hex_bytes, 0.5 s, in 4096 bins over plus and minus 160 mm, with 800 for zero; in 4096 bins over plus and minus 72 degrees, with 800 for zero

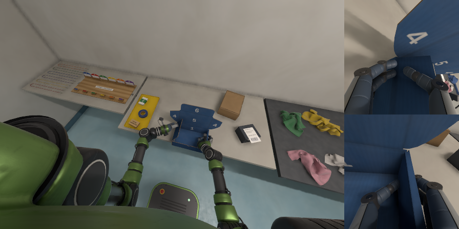R 257 868 395, 38 57 73, 92 -28 -26, 4, tips 0 -10 145, 12 13 147, -12 8 146. L 25 791 461, 64 50 58, 71 -67 -21, 13, tips 0 12 139, 12 -18 143, -12 -18 143. Base. Head 15 55. Camera 1698, 0 82 57, 100 0 0

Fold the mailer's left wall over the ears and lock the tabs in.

8018077FB800800800FFF80080080080080080080080080072A79F8F09938039B893F800884816800800800800800800800800800800800
